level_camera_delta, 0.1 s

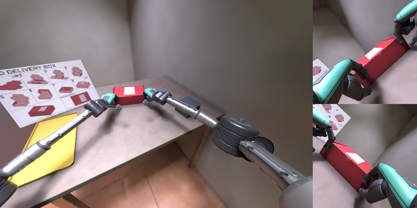R -66 402 623, -30 84 44, -46 -53 71, 6, tips 15 31 124, 15 62 125, 6 44 74, -10 40 66, -21 39 60. L -255 407 563, 0 85 53, 0 53 -85, 26, tips 15 -26 125, 23 -67 126, 7 -67 125, -10 -40 66, -21 -39 60. Base. Head -10 26. Camera 1271, 2 58 82, 100 -3 0

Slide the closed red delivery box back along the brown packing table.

R500500502500500500501t500500500i499501500m500499500r500501500l500500500 L500499501499500500501t500500500i500500500m500499500r500500500l501500500 B500500500 E501501
